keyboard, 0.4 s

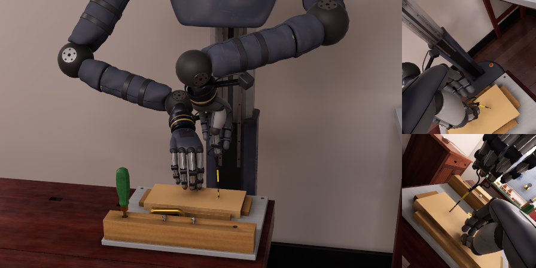R -17 614 1287, 6 92 -38, 14 -38 -91, 1, tips 15 39 123, 21 55 125, 4 55 125, -12 56 122, -27 58 110. L 39 505 1246, 4 100 -7, -33 -5 -94, 27, tips 15 -26 124, 21 -68 125, 4 -68 125, -12 -69 122, -27 -71 109. Base. Camera 652, 0 36 93, 100 1 0

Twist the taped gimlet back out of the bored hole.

R> z14 thumb 0 1 0 L> d2 f18 s1 e1 x16 thumb 0 -1 0 index 0 5 0 middle 0 5 0 ring 0 6 0 little 0 5 0
